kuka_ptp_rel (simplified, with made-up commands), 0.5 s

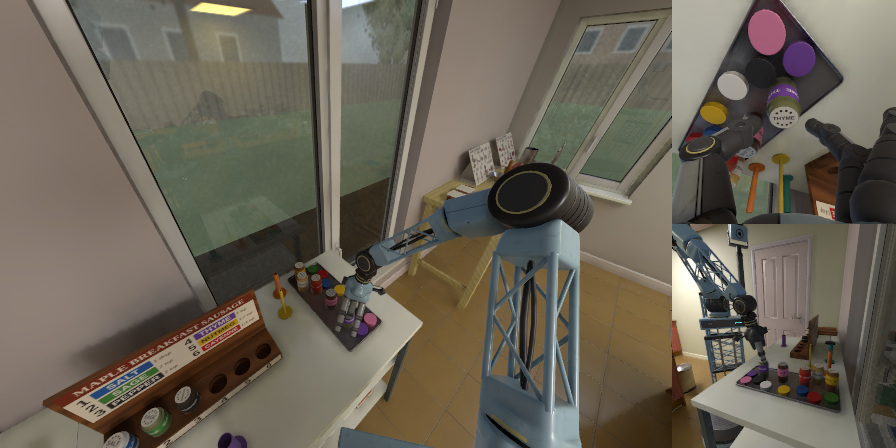R joints 16 45 45 118 -37 29 -127, 590 261 124, -3 24 -97, -100 2 3, 59, tips 0 -43 175, 30 125 157, 0 40 178, -30 124 157. Torso joints 706. Base. Camera 27 218 929, 81 14 -57, 17 -99 0

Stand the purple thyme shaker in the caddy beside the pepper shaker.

PTP_REL {A1 -1.85, A2 1.81, A3 -2.57, A4 -0.08, A5 -1.90, A6 -2.34, A7 1.17}
GRIP(60.3)
